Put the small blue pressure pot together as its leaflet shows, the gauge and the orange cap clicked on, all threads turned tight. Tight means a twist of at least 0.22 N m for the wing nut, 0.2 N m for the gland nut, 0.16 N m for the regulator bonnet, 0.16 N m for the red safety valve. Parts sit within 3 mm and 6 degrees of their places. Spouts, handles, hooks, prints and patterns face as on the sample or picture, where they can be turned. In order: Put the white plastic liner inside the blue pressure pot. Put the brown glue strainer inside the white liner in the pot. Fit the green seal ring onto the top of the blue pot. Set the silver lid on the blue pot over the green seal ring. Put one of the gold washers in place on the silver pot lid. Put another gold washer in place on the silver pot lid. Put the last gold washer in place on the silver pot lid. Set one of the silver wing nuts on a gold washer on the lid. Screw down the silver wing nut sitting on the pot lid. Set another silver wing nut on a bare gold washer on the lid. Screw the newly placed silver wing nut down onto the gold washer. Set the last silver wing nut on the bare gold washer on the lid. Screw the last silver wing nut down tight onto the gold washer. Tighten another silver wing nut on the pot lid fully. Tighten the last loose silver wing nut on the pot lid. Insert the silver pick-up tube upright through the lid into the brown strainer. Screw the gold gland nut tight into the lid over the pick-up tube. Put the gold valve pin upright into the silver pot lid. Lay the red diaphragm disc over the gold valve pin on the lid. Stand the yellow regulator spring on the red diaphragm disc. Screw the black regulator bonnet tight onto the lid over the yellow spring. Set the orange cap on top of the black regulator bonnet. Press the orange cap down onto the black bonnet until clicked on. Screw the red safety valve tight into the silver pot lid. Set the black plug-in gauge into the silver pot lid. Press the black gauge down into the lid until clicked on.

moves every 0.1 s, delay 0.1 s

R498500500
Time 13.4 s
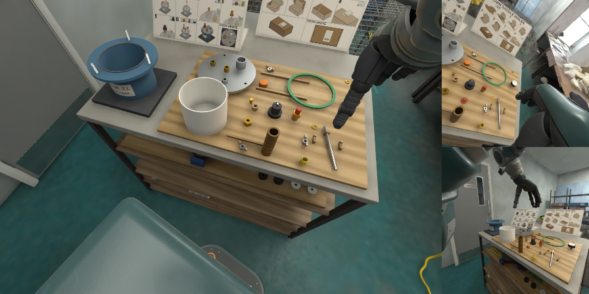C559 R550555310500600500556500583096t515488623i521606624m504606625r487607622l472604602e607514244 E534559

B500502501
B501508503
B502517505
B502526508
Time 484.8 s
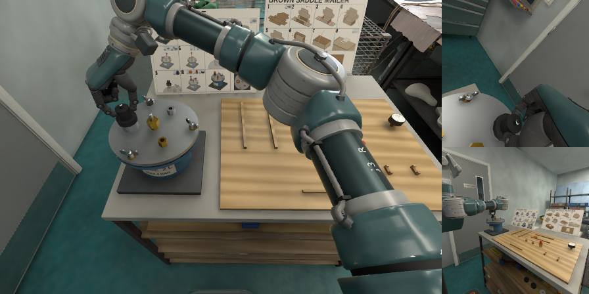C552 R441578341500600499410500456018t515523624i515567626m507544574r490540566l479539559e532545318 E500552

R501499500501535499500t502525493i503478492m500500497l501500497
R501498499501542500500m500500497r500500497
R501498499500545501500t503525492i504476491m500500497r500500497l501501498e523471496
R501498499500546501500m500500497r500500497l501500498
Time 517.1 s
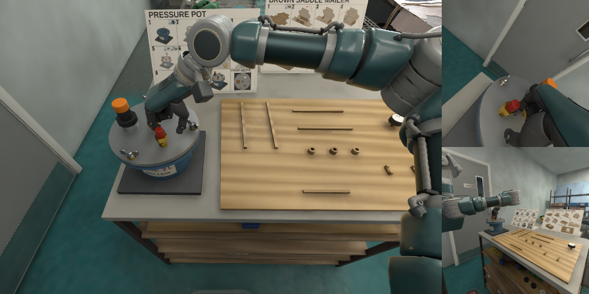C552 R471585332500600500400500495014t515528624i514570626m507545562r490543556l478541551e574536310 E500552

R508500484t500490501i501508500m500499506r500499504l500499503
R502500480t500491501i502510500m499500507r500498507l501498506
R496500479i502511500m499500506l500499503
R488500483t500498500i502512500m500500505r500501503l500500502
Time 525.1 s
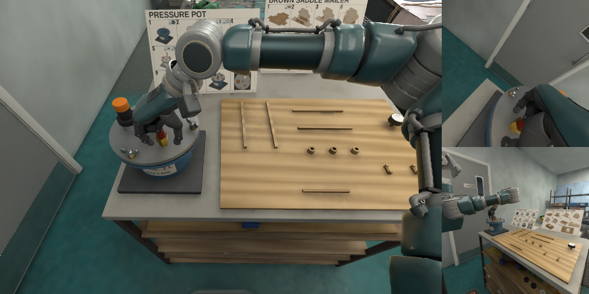C552 R467585324501600499400501495028t515517624i515576625m506544575r490540566l478539559e572532311 E500552

R495502506
R498500500
hold
hold
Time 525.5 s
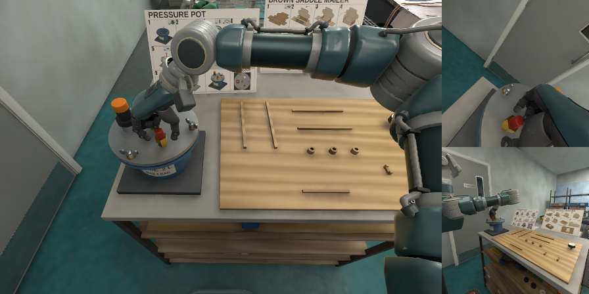C552 R465586328501600500400501495029t515516624i515577625m506544575r490540566l478539559e568534313 E500552

R499500500500511500500
R499500500500521500500
R499500498500516500500e502483495
R499500498
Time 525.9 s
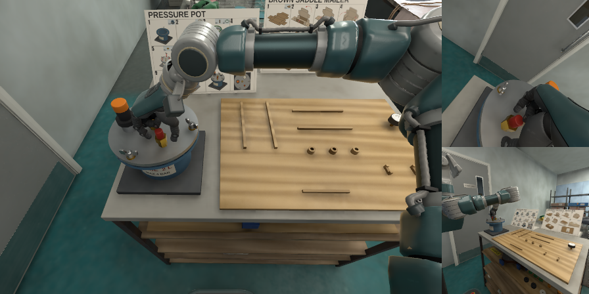C552 R465586328501600499401501514029t515516624i515577625m506544575r490540566l478539559e569531312 E500552

hold
hold
R499500499500516500500t500503500i500498500
R499500498501531499500t500506500i500496500
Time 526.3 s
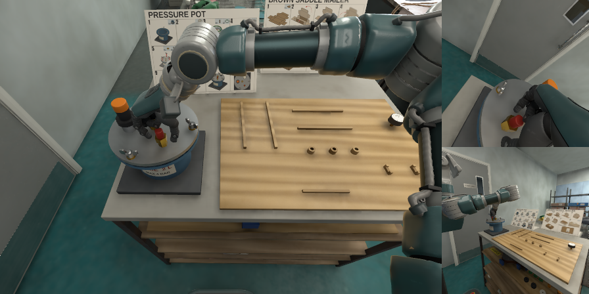C552 R465586328501600499402501519029t515517624i515577625m506544575r490540566l478539559e569528311 E500552

R498498497501536500500
R498499498500537500500t500505500i500496501
R499500499500533500500t500504500i500496501
R499500500500527500500t500504500i500496500
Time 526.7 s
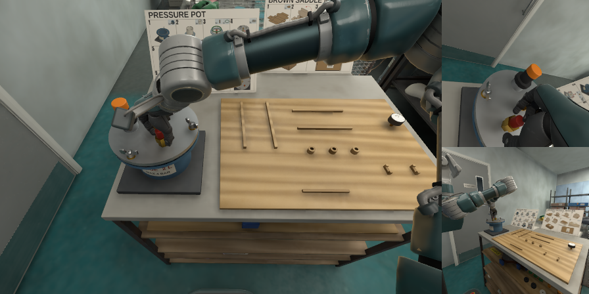C552 R465586328502600500425501566021t515523624i515573626m506544575r490540566l478539559e565516308 E500552

R499499499500517500500t500504500i500493500
R499499498500507500500t500504500i500493500
Rt500504500i500494500
R499500499500501500500t500505500i501493500e498497499
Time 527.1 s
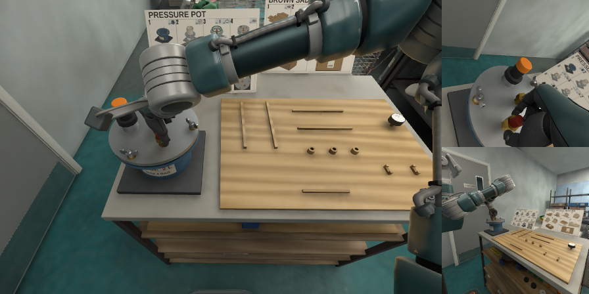C552 R465586328501600500440501580012t515528625i515566626m506544575r490540566l478539559e560512307 E500552

R499500499500512500500t500505500i500498500e490493499
R499500499500526500500t500508498i501490497m500500499
R499501499500538500500t502519493i503479492m500500497r500500497l501501498e466488499
R498500500501545500500t505529488i506468486
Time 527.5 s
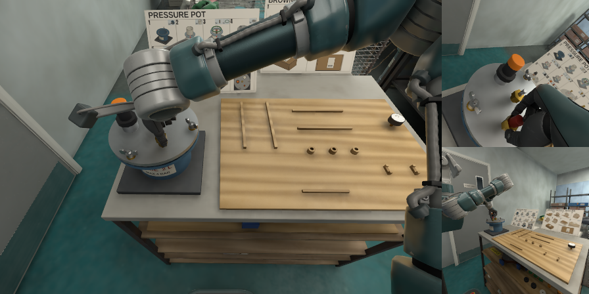C552 R465586328500600499471501596009t512529624i516564626m506544573r490540565l479539559e551508307 E500552

R499500499501543500500t508531487m500500497r500500497l501501497
R500499499500536500500t513531488i505471487m500500497r500500497e466495497
R502499498500522500500t517530488m500500497l500500498
R502499498500509499500t520531488m500500497r500500497l500500498
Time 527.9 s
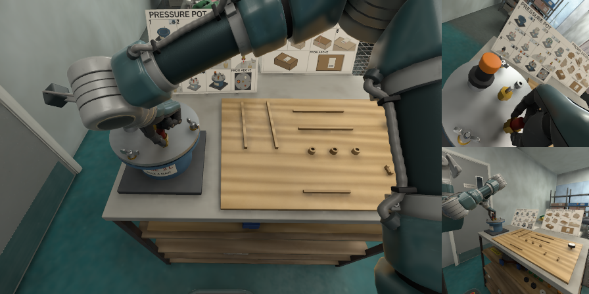C552 R465586328500600501520499598007t502530623i516561625m506544570r490540561l479540556e538505305 E500552

Rt522531488m500500497l500500498
Rt523531488i504473488m500500497r500501497l500501498
Rt519527490i503477490r500500498
Rt509511498i500490497m500500501r500500499
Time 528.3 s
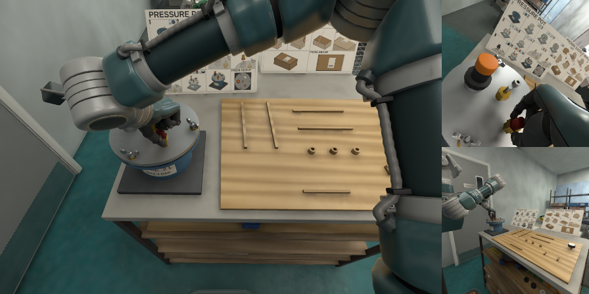C552 R465586328501600501522499598007t503530623i517561625m506544566r490540559l478540553e537505305 E500552

R502499498t499499500i499500500r500500502l500499501
Rt500499500i500501500r500500502
Rt501498500i500502500
Rt501498500i499502500
Rt501495500i499503499m500500501
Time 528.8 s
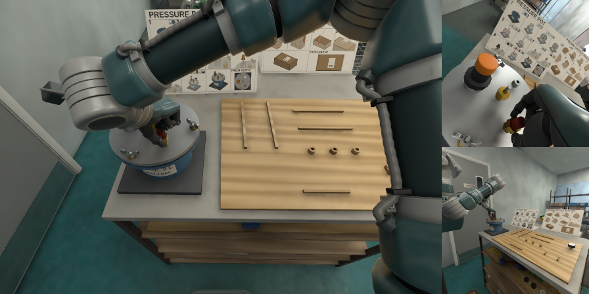C552 R465586328501600501522499597012t502528623i517565626m506544568r490540560l478540554e537505306 E500552

Rt506492501i498508499m500500503r500500502l501500502
Rt509494501i498509499m500500502l501499503
Rt510497501i499505500m500500502r500500502
Rm500499504r500500502l500499502
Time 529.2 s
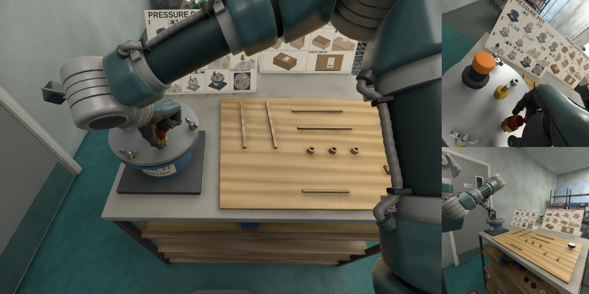C552 R465586328501600501522499597023t509521624i515574625m506544570r490540562l479539556e537505306 E500552

Rt504500500i500498500r500500502l500500502
Rm500500503r500500502
Ri500499500r500500502
Rr500500502l500500501
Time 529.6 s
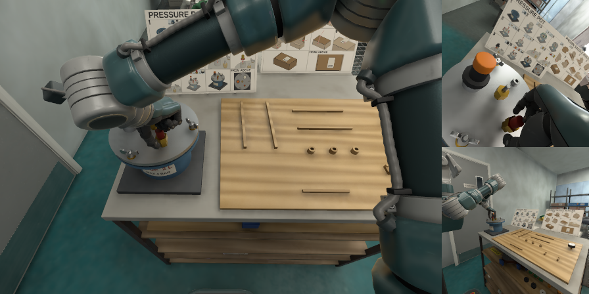C552 R465586328501600500522499597022t514521624i515573625m506543574r490540565l478539559e537505306 E500552

hold
R500494499
R499487499
R499479498
R499473498
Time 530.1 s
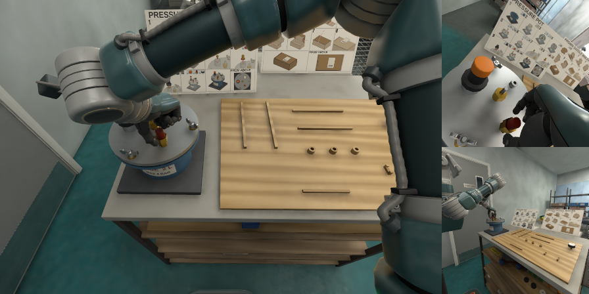C552 R465581328501600500522499597022t514521624i515573625m506544574r490540566l478539559e538503305 E500552

R500476499
R500483499
R499492499
R499497499
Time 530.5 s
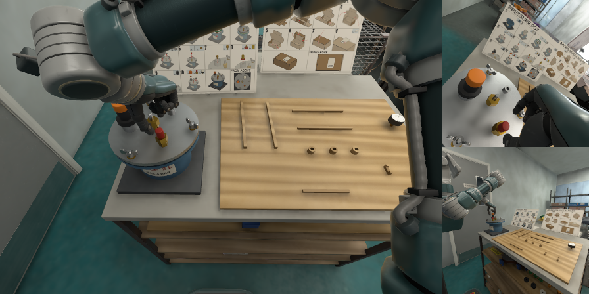C552 R465574328501600501522499597022t514521624i515573625m506544574r490540566l478539559e540501303 E500552

hold
hold
hold
B500494500
B500483500
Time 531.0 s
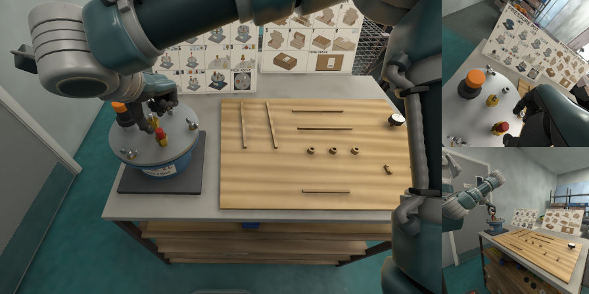C552 R465573328501600500522499597022t514521624i515573625m506544574r490540566l478539559e540501303 E500552

B500469500
R504499499500500501500 B500459500
B500454500
B500454500
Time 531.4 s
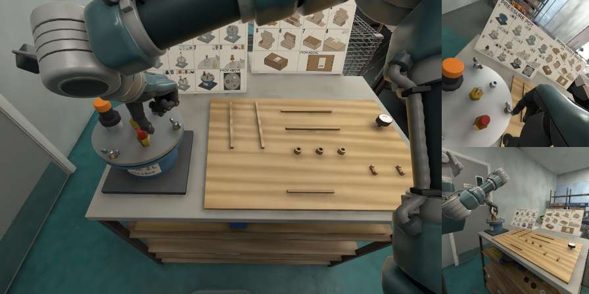C552 R465573328500600500522500597022t514521624i515573625m506544574r490540566l478539559e540501303 E500552

B500460500
B500470500
B500484500
hold
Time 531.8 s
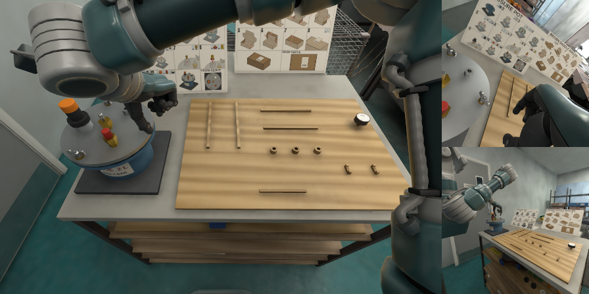C552 R464573328500600500522500597022t514521624i515573625m506544574r490540566l478539559e537501303 E500552

hold
hold
hold
hold
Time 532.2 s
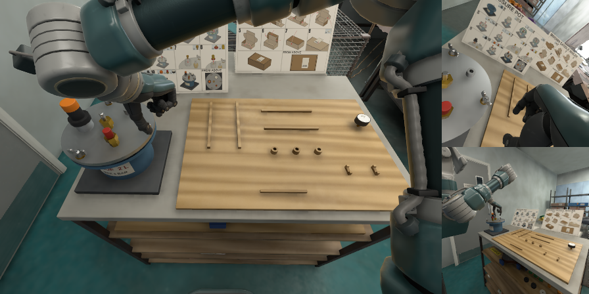C552 R465573328501600500522500597022t514521624i515573625m506544574r490540566l478539559e540501303 E500552

hold
hold
hold
R499492499t501497500i500503500
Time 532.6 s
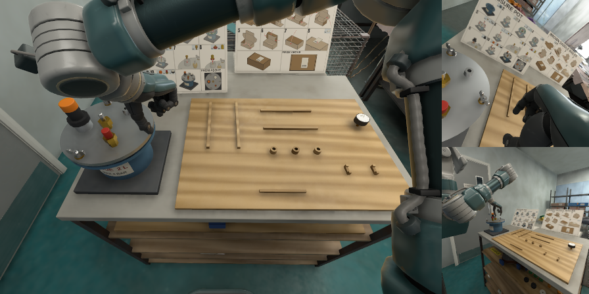C552 R465573328500600500522500597022t514521624i515573625m506544574r490540566l478539559e540501303 E500552

R502485500t501491500i500509500
R516487504500503500500i500509500
R532495509500507500500
R543505512500509500500
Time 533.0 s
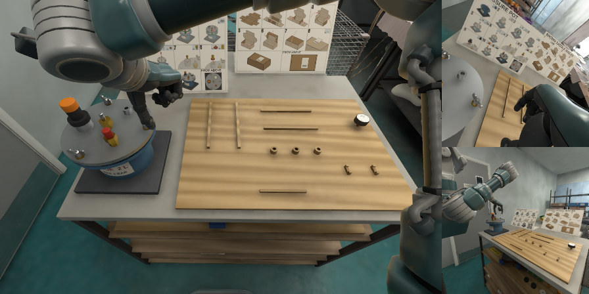C552 R470569330501600500525500597034t515513624i515581625m506544574r490540566l478539559e543499302 E500552

R548511513500510500500e535504498
R549513514500511500500e535504496
R549513514500511500500e535507496
R549513514500510499500e535510496
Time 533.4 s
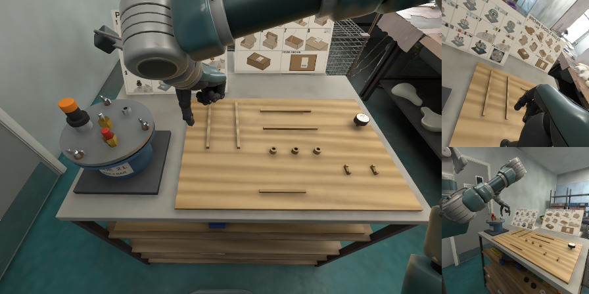C552 R490573336500600500540500592036t515512624i515582625m506544574r490540566l478539559e558501301 E500552

R548513514500510499500e534510495
R548513514500511499500e532511494
R548514514500511500500e532512492
R549514514500510500500e531513491
